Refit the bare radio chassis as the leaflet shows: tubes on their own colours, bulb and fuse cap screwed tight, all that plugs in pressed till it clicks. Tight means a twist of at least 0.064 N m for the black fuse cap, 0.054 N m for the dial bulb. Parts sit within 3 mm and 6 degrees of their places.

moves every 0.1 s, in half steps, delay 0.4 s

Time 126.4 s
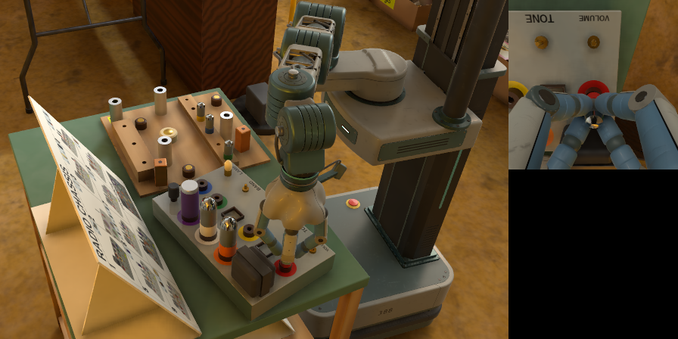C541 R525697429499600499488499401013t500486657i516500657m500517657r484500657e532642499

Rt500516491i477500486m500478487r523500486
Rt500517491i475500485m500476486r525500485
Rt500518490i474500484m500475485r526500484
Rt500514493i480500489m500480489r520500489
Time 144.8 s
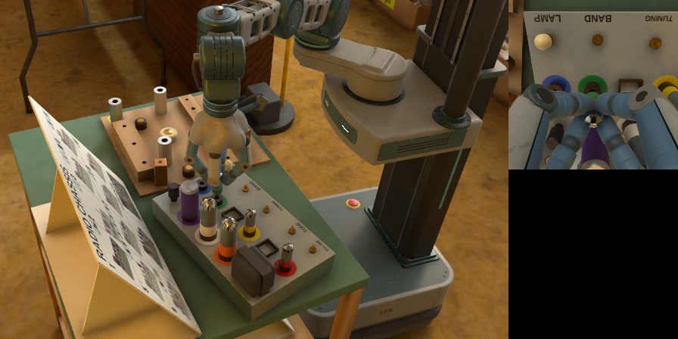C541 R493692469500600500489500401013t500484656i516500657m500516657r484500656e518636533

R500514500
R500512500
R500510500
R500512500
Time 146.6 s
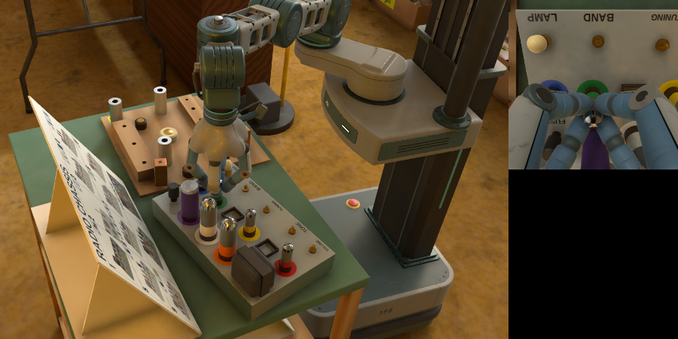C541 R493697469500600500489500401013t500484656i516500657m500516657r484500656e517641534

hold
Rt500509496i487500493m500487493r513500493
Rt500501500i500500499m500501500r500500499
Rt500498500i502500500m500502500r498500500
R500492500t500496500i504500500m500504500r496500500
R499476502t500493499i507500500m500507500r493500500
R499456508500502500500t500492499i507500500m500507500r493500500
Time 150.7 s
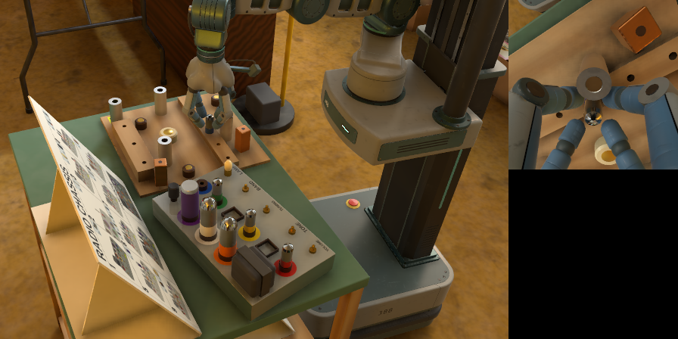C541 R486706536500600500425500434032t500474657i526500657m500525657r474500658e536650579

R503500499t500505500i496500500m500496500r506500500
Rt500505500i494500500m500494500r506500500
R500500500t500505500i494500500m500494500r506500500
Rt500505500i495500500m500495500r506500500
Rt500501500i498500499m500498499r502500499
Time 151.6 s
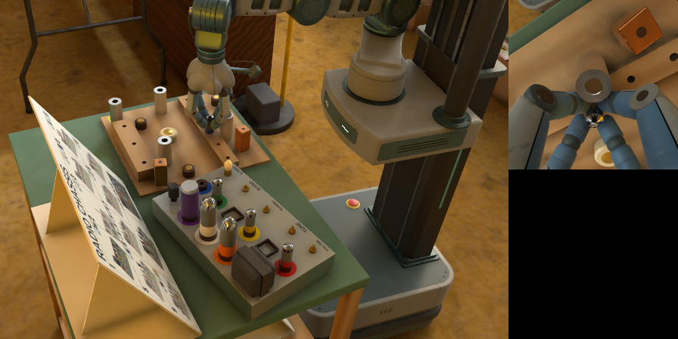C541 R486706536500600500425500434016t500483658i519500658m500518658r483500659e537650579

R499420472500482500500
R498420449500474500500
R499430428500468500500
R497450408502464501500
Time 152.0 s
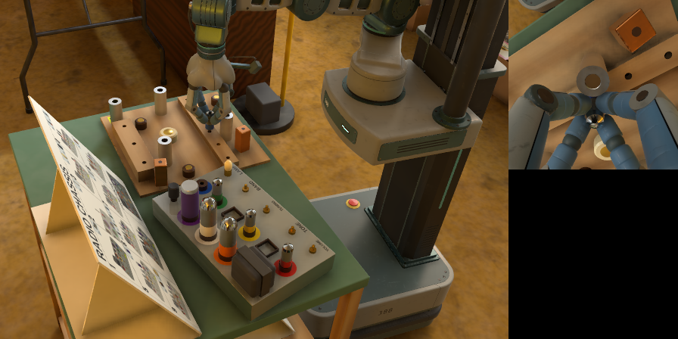C541 R486702536500600500425500434013t500485657i517500657m500517657r485500657e537646579

R497470398502462501500
R499488392500462500500
R499496390500460500500
R499504390499460502500
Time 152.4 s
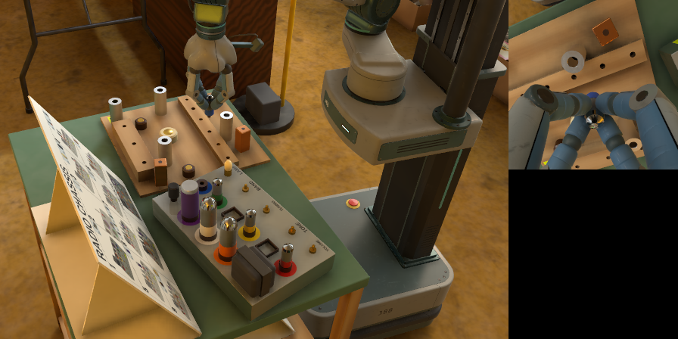C541 R486686526500600499438500421013t500485657i517500657m500517657r485500657e532630575

R499512390499460502500
R499524403499464502500
R499534417497466501500
R500540445497472501500
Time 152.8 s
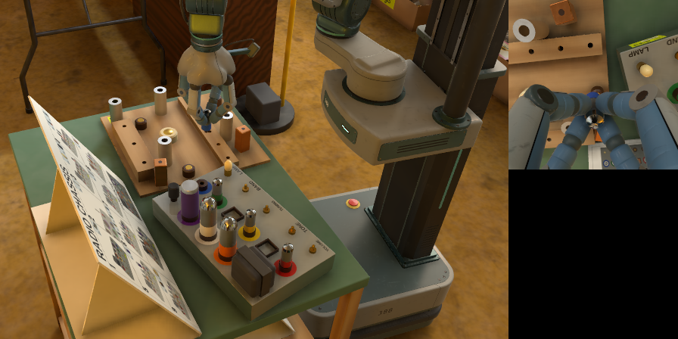C541 R485682504501600500462501407013t500485656i517500657m500517657r485500657e522625561

R501538471499476502500
R501524492499486502500
hold
R500500500
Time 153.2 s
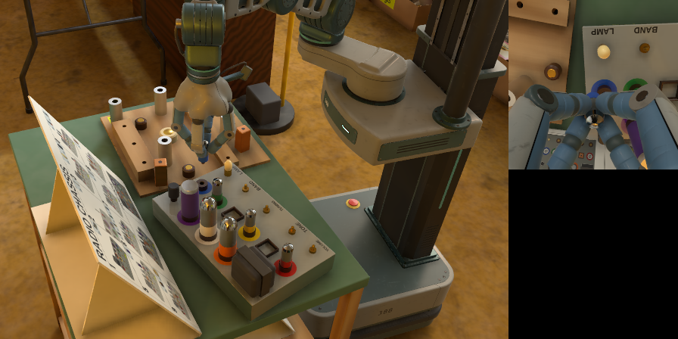C541 R485687483501600500488501401013t500485656i517500657m500517657r485500657e516630544

hold
hold
hold
R497502501
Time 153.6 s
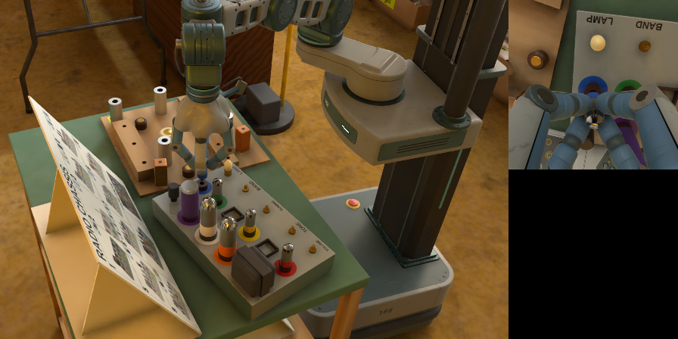C541 R485692480500600500500500400013t500485656i517500657m500517657r485500657e515636541

R496506501
R498510499
R500512500
R500514500
R500514500
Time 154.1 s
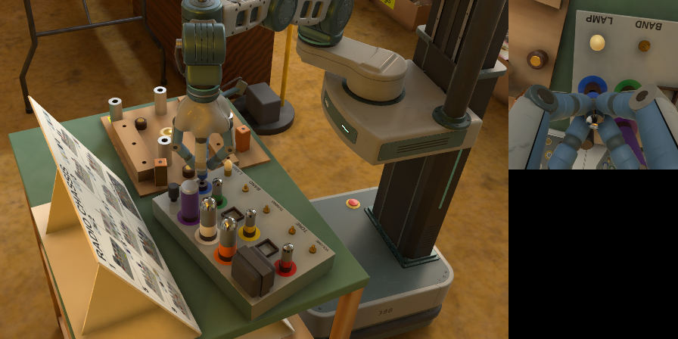C541 R485692480500600500499500400013t500485656i517500657m500517657r485500657e515636541

R500512500
R500510500
R500512500
R500516500
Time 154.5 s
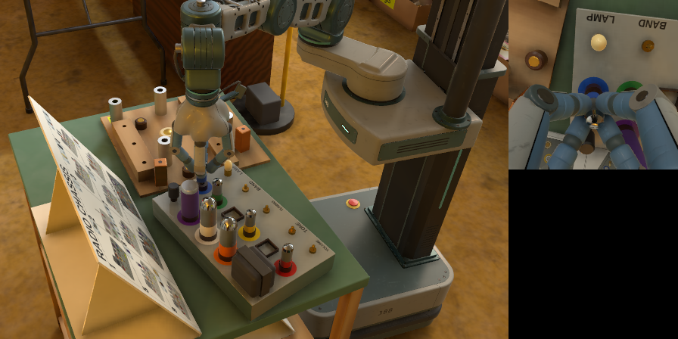C541 R485695480500600500499500400013t500485656i517500657m500517657r485500657e514638541

R500520500
R500524500
R500524500
R500526500501500498500
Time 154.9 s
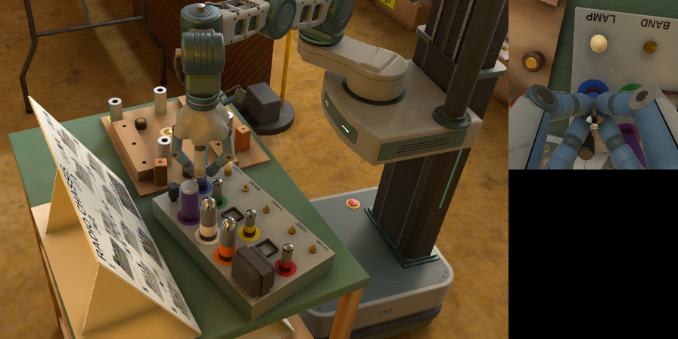C541 R485697480500600500499500400013t500485656i517500657m500516657r485500657e514640541

hold
R500524500
R501516498
R501508498
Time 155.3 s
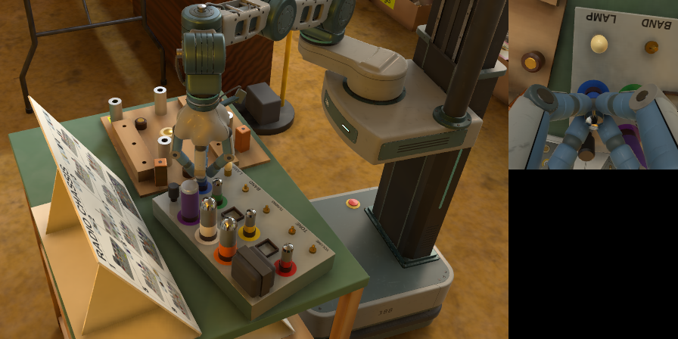C541 R485697480499600499499499400013t500485656i517500657m500516657r485500657e514642541

R500500500
R500494500
hold
R500494500
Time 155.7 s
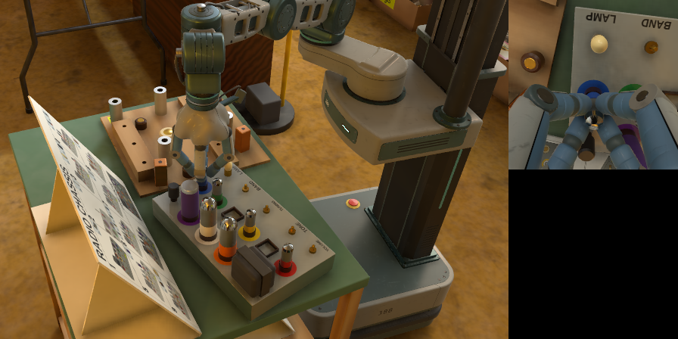C541 R485697480500600499499499400013t500485656i517500657m500516657r485500657e514641541

hold
hold
Rt500508496i486500493m500487493r514500493
Rt500501500i500500499m500501500r500500499
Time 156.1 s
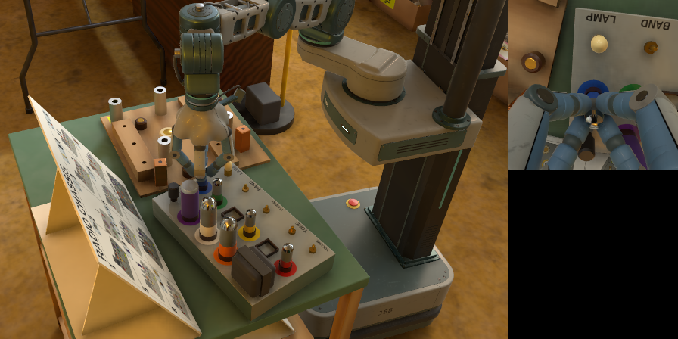C541 R485697480501600500499500400013t500485656i517500657m500516657r485500657e514640541

Rt500498500i502500500m500502500r498500500
R501492498t500496500i504500500m500504500r496500500
R500480500t500490500i510500500m500510500r489500500
R496464505t500486500i511500500m500511500r487500500
R490446516500506500500t500490500r490500500
R483434526500512500500t500496500
R466438545500518500500
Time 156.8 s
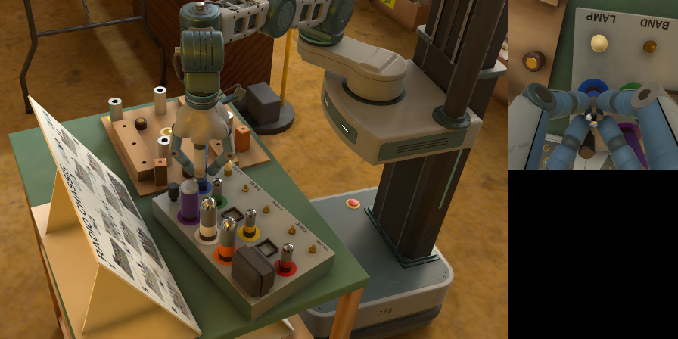C541 R485696480500600499499499400019t500481657i520500657m500519657r482500658e514639541

R453454564500522500500
R444476578500524500500
R441496579502526501500
R443520574503524499500
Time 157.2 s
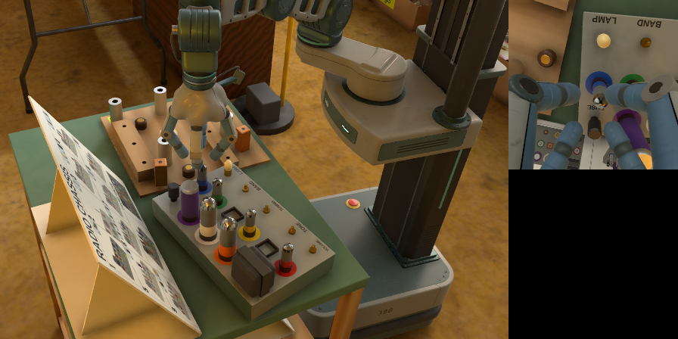C541 R483685482500600499495499400042t500469657i530500657m500530657r470500658e514629543

R450542567501522498500
R461558552500520500500
R476566532499516502500
R489560513
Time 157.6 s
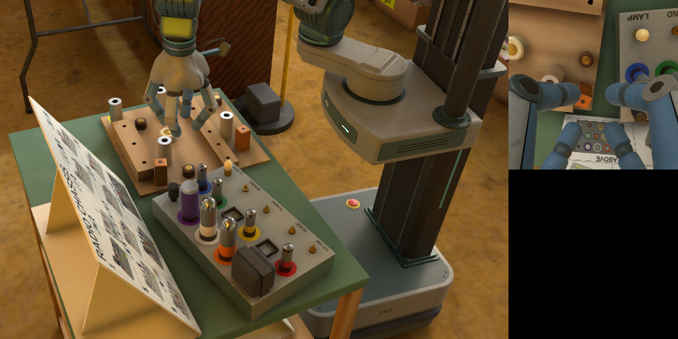C541 R472679497500600499478499402042t500469657i531500657m500530657r469500658e512623553

R496546505500502500500
R499524502
hold
hold
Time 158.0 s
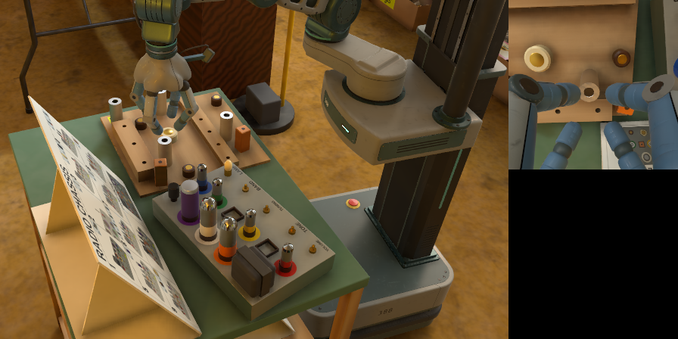C541 R463690508500600499464500407042t500469657i531500657m500530657r469500658e509634560

R500514500
R500528500
R502532501502500501500
R502526501
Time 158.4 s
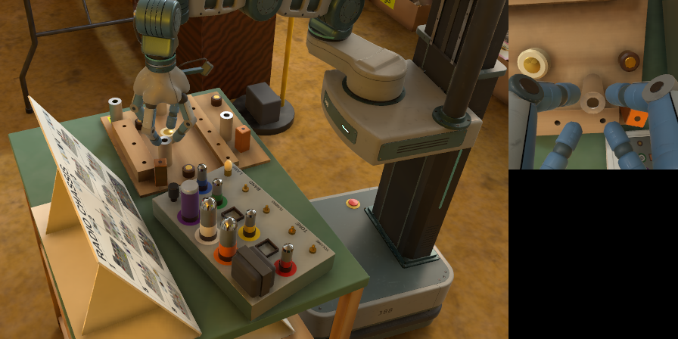C541 R463696509500600500463500407042t500469657i531500657m500530657r469500658e508640560

R500522500
R500516500
R500510500
hold
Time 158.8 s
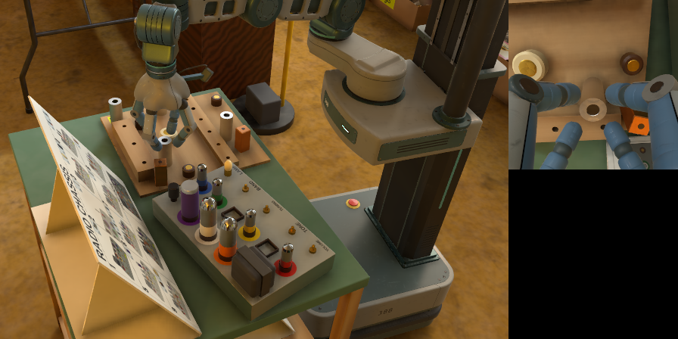C541 R463701509500600500463500407042t500469657i531500657m500530657r469500658e508644560

hold
hold
Rt500504500i495500500m500496500r505500500
hold
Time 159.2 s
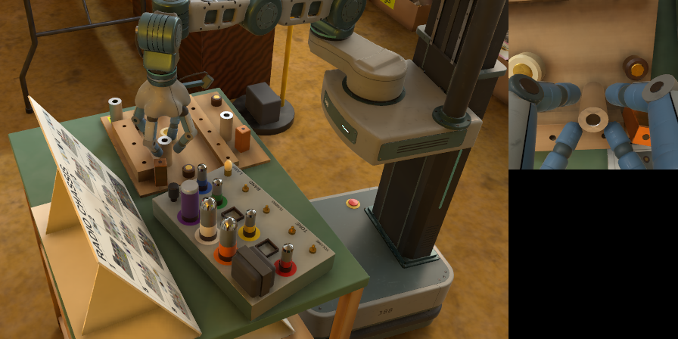C541 R463704509500600500463500407042t500469657i531500657m500530657r469500658e508648560

Rt500504500i495500500m500496500r505500500
Rt500504500i495500500m500495500r505500500
Rt500504500i495500500r505500500
Rt500504500i495500500m500495500r505500500
Rt500504500i499500500m500495500r503500500
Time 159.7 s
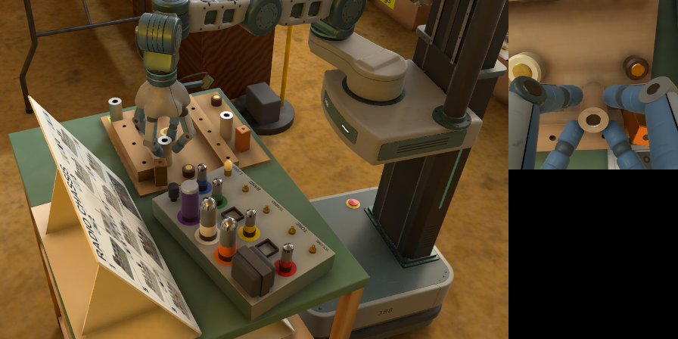C541 R463704509500600500463500407035t500473657i527500657m500527657r473500658e508648560

R500496500t500501500i498500499m500499500r503500499
R501480498t500506497i488500494m500489495r513500494
R503458497498500499500t500513493i478500488m500479488r522500488
R510434491498498499500t500517491i472500484m500474484r528500484
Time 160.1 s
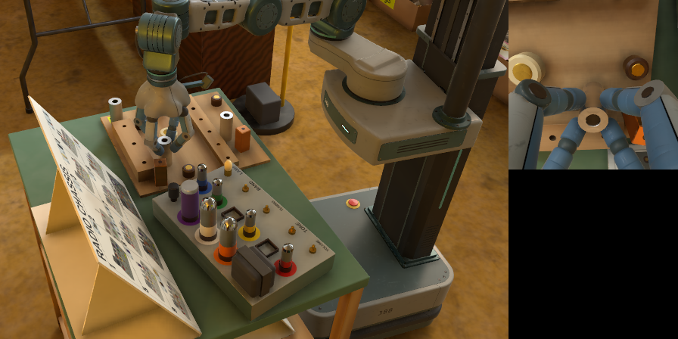C541 R463704509500600500463500407027t500477657i523500658m500523658r477500658e508648560

R515418482500496500500i474500485m500475485
R527414465500496500500t500515492r526500485
R538418450500494500500
R548430438500494500500i474500486
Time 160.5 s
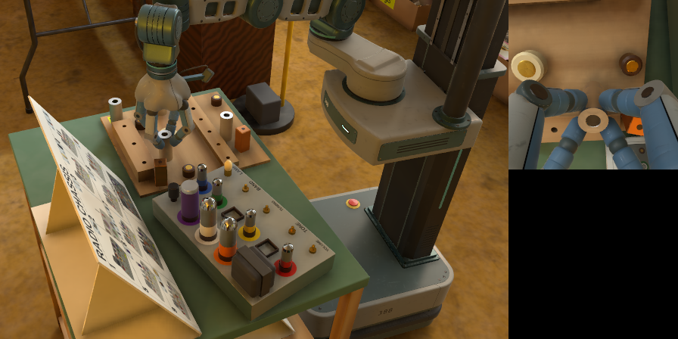C541 R463698509500600499463500407023t500479656i521500657m500521657r479500657e508644560

R555444430502494501500
R560458421502494501500
R564468418500492500500
R564478416500492500500
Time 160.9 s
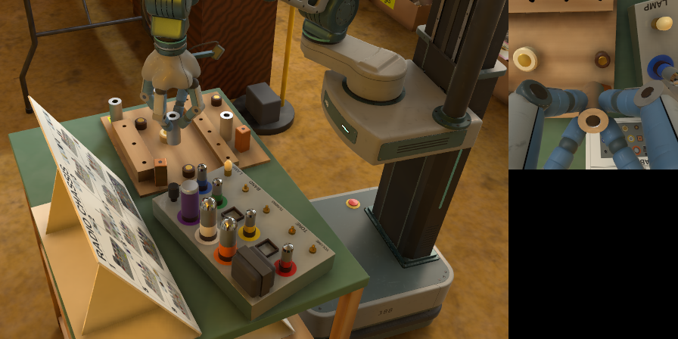C541 R470681500500600499467499406023t500479656i521500657m500521657r479500657e511627556

R566484417500492500500
R567490415500492500500
R567496415500492500500
R567500415500492500500
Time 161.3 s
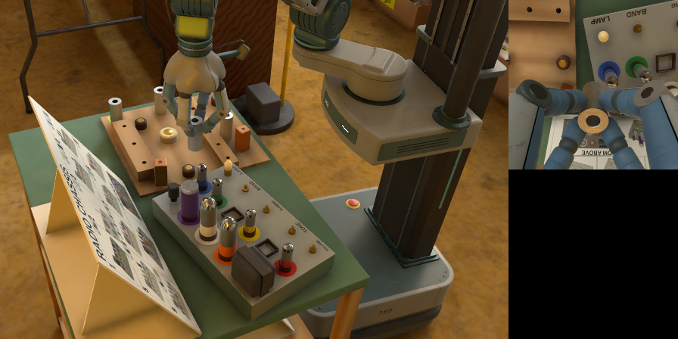C541 R483673484500600500472499404023t500479656i521500657m500521657r479500657e516617546

R567500413500492500500
R567500415499492502500
R565502414497492501500
R565506414498492499500
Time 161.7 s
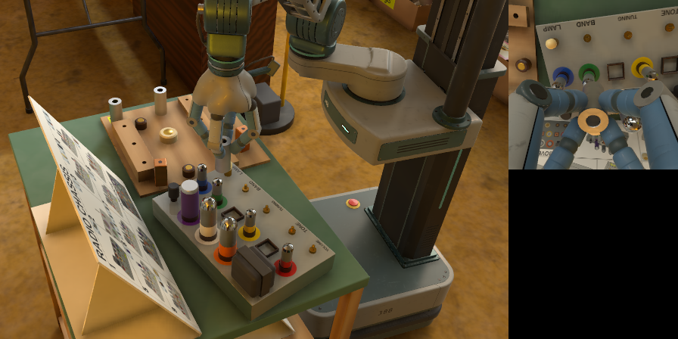C541 R497671466500600500477500403023t500479656i521500657m500521657r479500657e521615533

R565508414500492500500
R563510420499494502500
R555514430499494502500
R538518450
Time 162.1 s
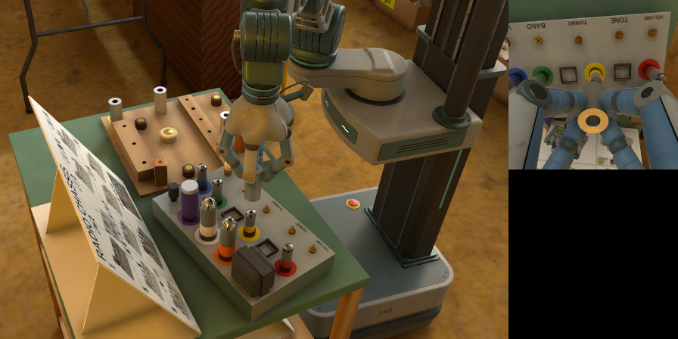C541 R511672448500600500483500401023t500479656i521500657m500521657r479500657e527616519

R525522464498496499500
R510514484
hold
hold
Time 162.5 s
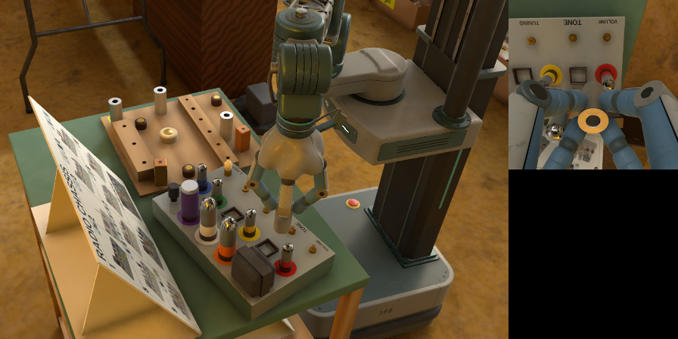C541 R523674432500600500488500401023t500479656i521500657m500521657r479500657e534618504

hold
R499502497
R499504497
R499512497
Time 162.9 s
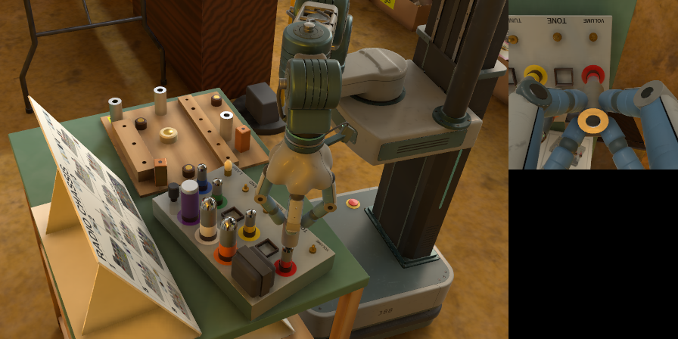C541 R526677429500600500489500401023t500479656i521500657m500521657r479500657e536621500

R500520500
R500528500
R499532502
R499534502
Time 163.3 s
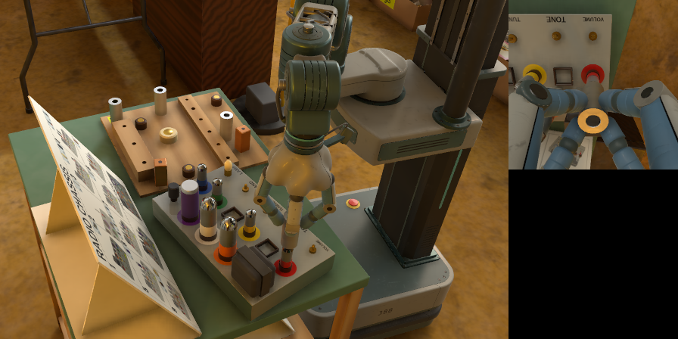C541 R525678429500600499489499401023t500479656i521500657m500521657r479500657e536621499

R500534500
R500530500
R500526500
R500522500
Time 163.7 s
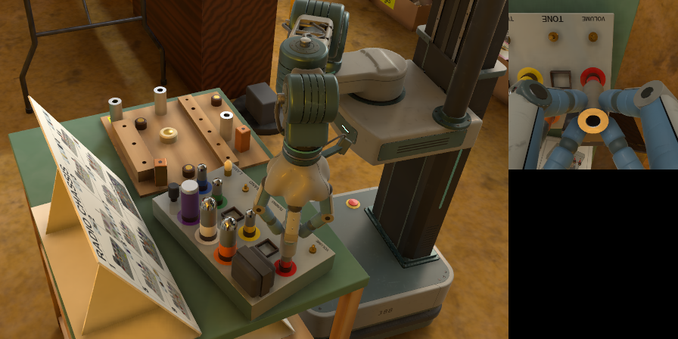C541 R525684429500600500489500401023t500479656i521500657m500521657r479500657e534627499

R500520500
R500516500
R500514500
R500510500
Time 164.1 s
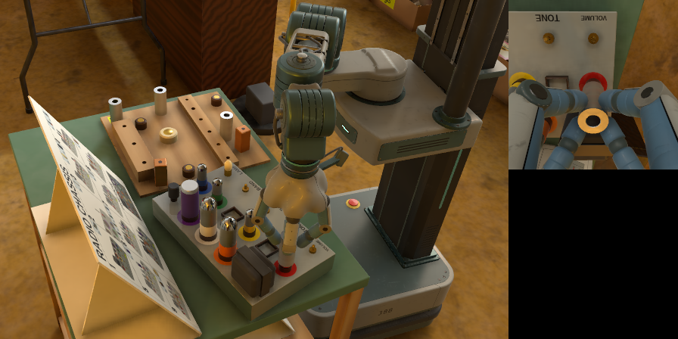C541 R525690429500600500489500401023t500479656i521500657m500521657r479500657e533633499

R500508500
R499510502
R500514500
R500520500
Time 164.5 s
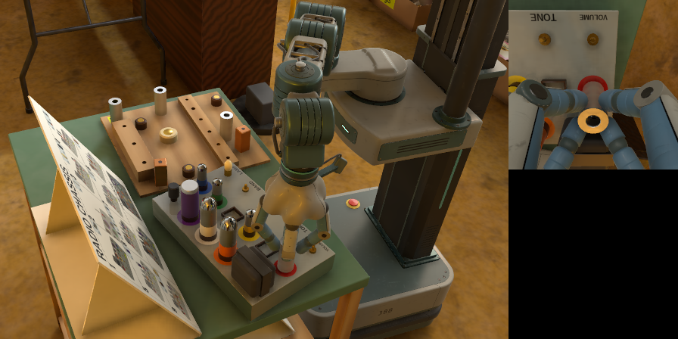C541 R525693429500600500489500401023t500479656i521500657m500521657r479500657e533637499

R500524500
R500524500
R498524499
hold
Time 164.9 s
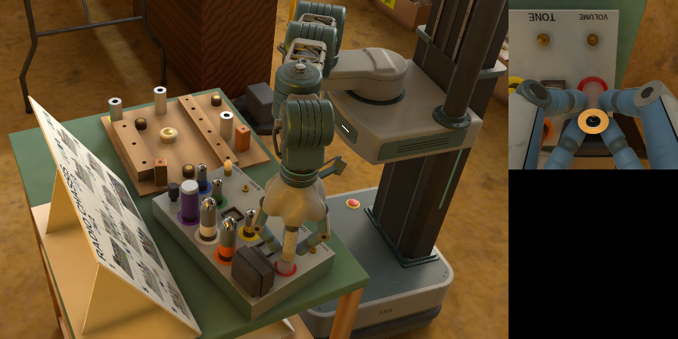C541 R525694429500600499489499401023t500479656i521500657m500521656r479500657e533639500

hold
R498516499
R498508499
R500500500
R500494500
R498492499
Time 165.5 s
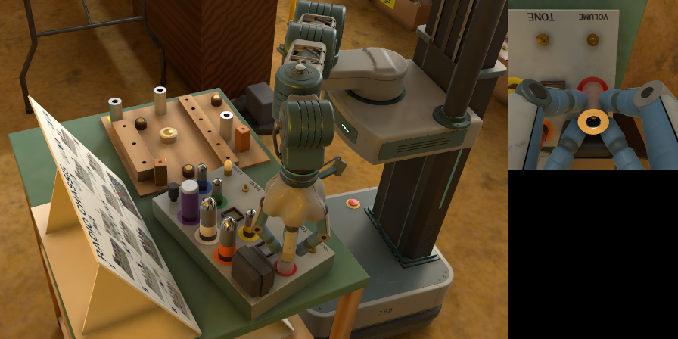C541 R525695429500600498489498401022t500479656i521500657m500520656r480500657e533639500

hold
R500494500500500500500
hold
Rt500512495i480500490m500481491r520500490
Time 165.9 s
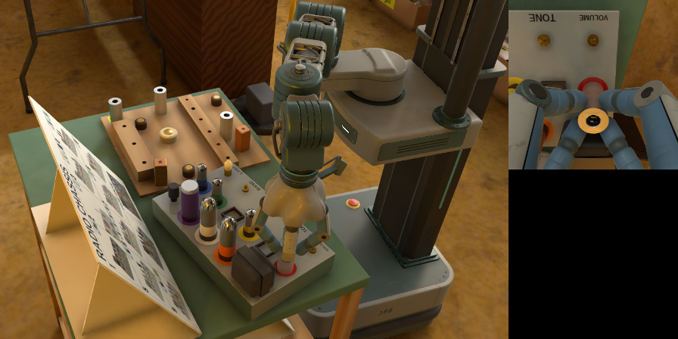C541 R525694429500600500489500401023t500479656i521500657m500521656r480500657e533638500

Rt500504498i493500497m500494497r507500497
Rt500499500i501500500m500501500r499500500
Rt500497500i503500500m500503500r497500500
R498492499t500496500i505500500m500505500r496500500
R500478500t500493500i507500499m500507500r492500499
R499460504i506500500r493500500
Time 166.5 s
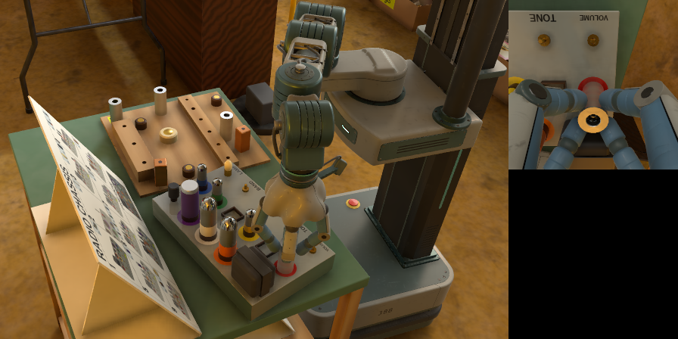C541 R525694429500600500489500401025t500478656i522500657m500522657r479500657e533637499

R495440520t500497500r496500500
R489432539t500499500
R482442566t500500501m500501500
R476460589
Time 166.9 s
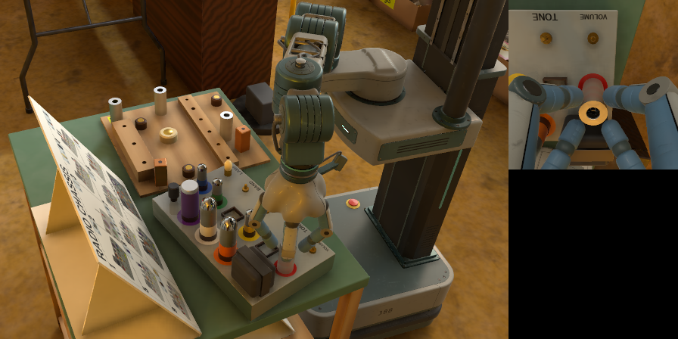C541 R525690428500600500489500401037t500471657i528500657m500527657r472500657e533635499

R472478602
R470490606
R472500607
R472502607
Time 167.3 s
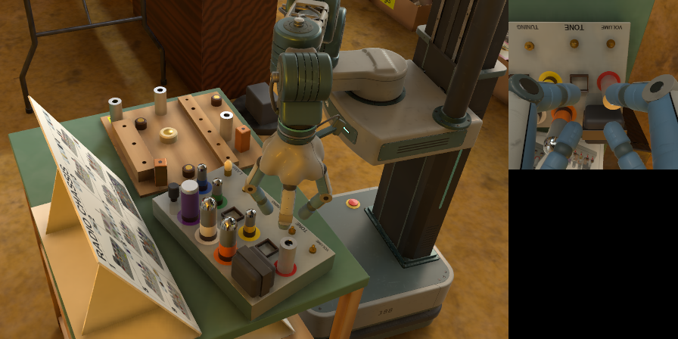C541 R522678438500600499489499401041t500469657i530500657m500530657r470500657e533623507

R470502606
R470502606
R470502606
R470502606
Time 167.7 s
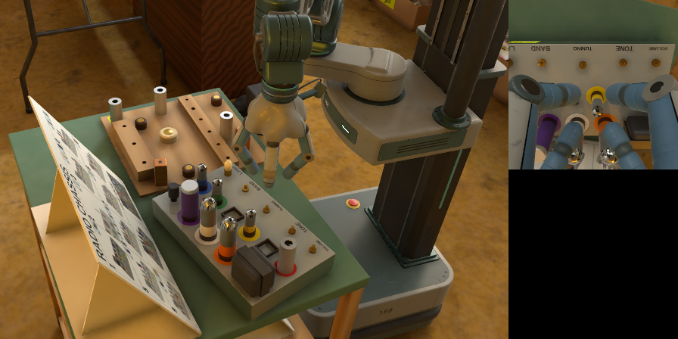C541 R516676461499600499489499401041t500470658i531500657m500530657r470500657e530620527

R470502606
R472504609
R472504609e510500571
R470504606
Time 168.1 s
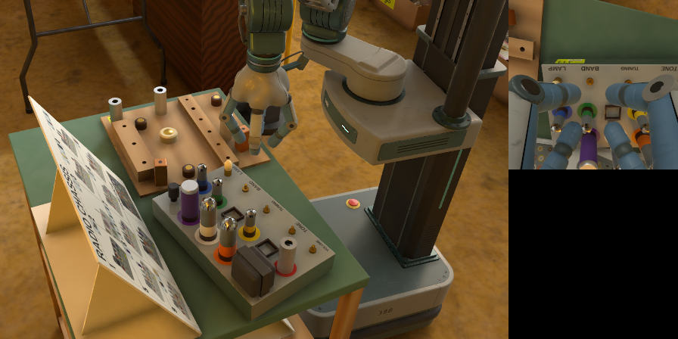C541 R510675483499600499489499401041t500470658i531500657m500530657r470500657e531620547

R468508605
R471514604
R472530600
R476548591
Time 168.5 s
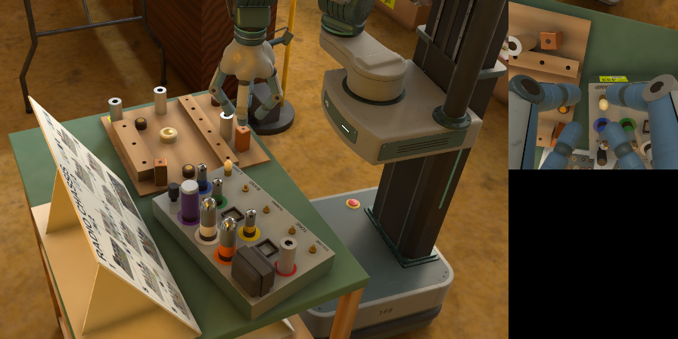C541 R504676505499600499489499401041t500470658i531500657m500530657r470500657e534620563

R481566569
R487574544
R492568523
R499550510
